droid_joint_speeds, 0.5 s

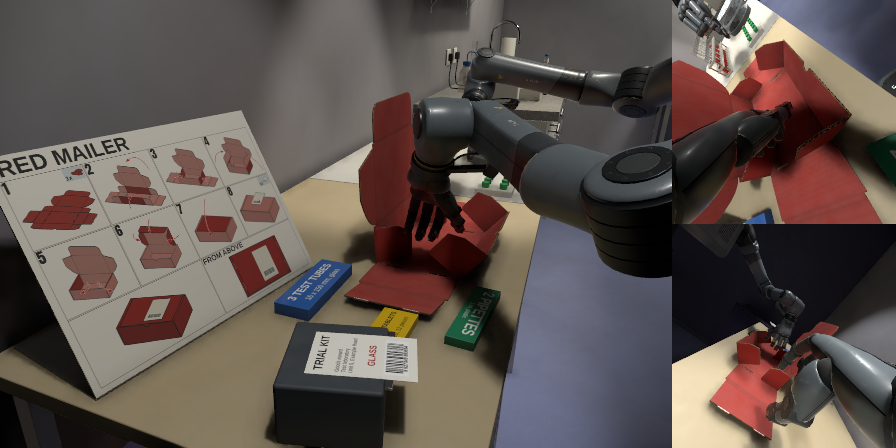R joints 32 55 -10 69 121 -96 -81, 558 -319 131, -1 47 -88, 0 88 47, 33, tips 16 12 123, 27 80 125, 6 44 75, -13 40 67. L joints 45 46 -53 108 63 -69 -25, 553 80 57, 16 27 -95, -14 96 25, 0, tips 67 -95 79, 27 -81 105, 6 -85 111, -16 -79 106. Torso joints 688. Base. Camera 354 867 404, 39 -85 -36, -91 -41 -1

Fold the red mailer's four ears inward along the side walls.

[-0.06, -0.08, -0.08, -0.09, 0.01, 0.08, -0.16, 0.76, 0.002, 0.014, 0.000, -0.001, -0.014, 0.001, 0.000, 0.000, 0.003, 0.000, 0.000, 0.000, 0.09, 0.03, 0.08, 0.08, 0.09, -0.13, 0.06, 1.00, 0.000, 0.000, 0.000, 0.000, 0.000, 0.000, 0.000, 0.000, 0.000, 0.000, 0.000, 0.000, -0.001, 0.000, 0.000, 0.000]
